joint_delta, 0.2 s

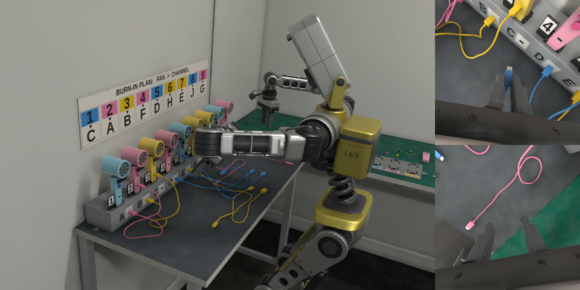R joints 89 73 -83 106 92 -96 -23, 405 -359 163, -1 1 -100, 83 -55 -1, 42. L joints 93 41 -106 123 50 -94 117, 451 198 118, 52 33 -79, 54 -84 0, 11. Torso joints 388. Base. Camera -254 1376 808, 43 -82 -39, -87 -49 6

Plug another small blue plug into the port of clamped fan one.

R496501497501496506500500 L521652461529444619359494 T504 B500500500
